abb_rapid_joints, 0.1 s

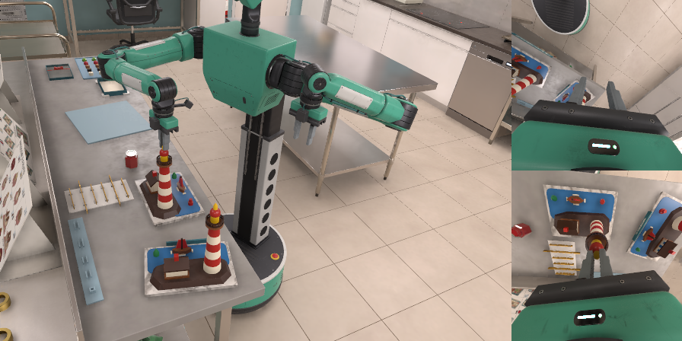R joints 85 13 -82 95 -94 97 -88, 541 46 297, 1 0 -100, 17 99 0, 12. L joints 106 100 -78 135 -71 111 -142, 306 451 410, 0 -2 -100, 1 100 -2, 40. Torso joints 809. Base. Camera 1384 1017 1085, -68 -47 -56, -62 78 10
T_ROB_R: MoveAbsJ [85.4,12.5,-81.7,94.9,-94.4,97.3,-88.5], vmax, fine, tool0;
T_ROB_R: g_MoveTo 11.7;
T_ROB_L: MoveAbsJ [105.9,100.0,-77.8,134.6,-70.7,110.8,-142.4], vmax, fine, tool0;
T_ROB_L: g_MoveTo 39.9;
Set_torso [808.7];
Set_base [0.0,0.0,0.0];

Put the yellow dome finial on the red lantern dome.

T_ROB_R: MoveAbsJ [85.1,12.5,-81.9,94.8,-94.6,97.1,-88.6], vmax, fine, tool0;
T_ROB_R: g_MoveTo 0.5;
T_ROB_L: MoveAbsJ [105.8,99.9,-77.8,134.5,-70.7,110.8,-142.4], vmax, fine, tool0;
